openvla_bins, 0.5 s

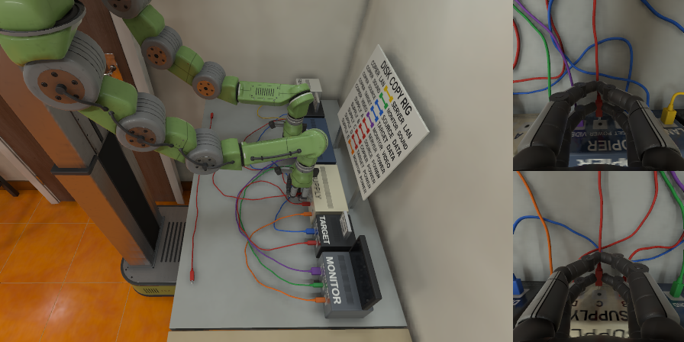R 133 79 1008, -11 63 77, -6 -78 63, 0, tips 19 -1 146, 18 8 146, -18 11 145, -18 -10 145. L 126 -88 1145, -7 63 77, 5 -77 63, 0, tips 18 1 146, 18 -7 147, -18 -9 146, -18 12 146. Base. Camera 1677, 2 -63 -77

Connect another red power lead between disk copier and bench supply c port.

129 128 128 128 128 128 1 128 128 128 128 128 128 128 128 128 128 128 128 129 128 128 128 128 128 0 128 128 128 128 128 128 128 128 128 128 128 128 128 128 128
